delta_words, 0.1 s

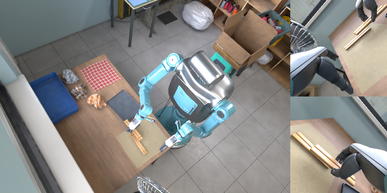R 105 1439 516, 0 100 0, -77 0 -64, 26, tips 16 25 124, 22 66 126, 4 67 125. L 352 1416 404, 0 100 0, 78 0 62, 96, tips 15 12 123, 21 -106 124, 4 -106 125. Base. Camera 1505, 12 87 48, 99 -13 0

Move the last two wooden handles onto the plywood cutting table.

R right 16 up 1 near 27 cw 1 close 15t503526492i499479493m500492498 L right 0 tipaway 0 B500500500
